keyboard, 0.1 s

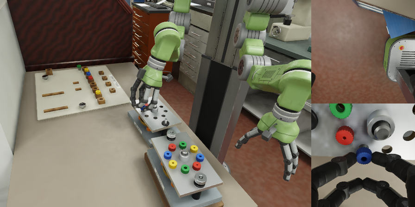R -30 419 646, -31 94 -15, 52 4 -85, 15, tips 18 -14 146, 18 17 146, -18 5 143, -18 -7 143. L 351 447 449, 0 100 0, -64 0 77, 126, tips 18 74 147, 18 -74 147, -18 -74 147, -18 74 147. Base. Camera 520, 4 53 84, 100 -7 0

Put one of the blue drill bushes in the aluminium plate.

R> f2 x15 index 0 2 1 middle 0 1 0
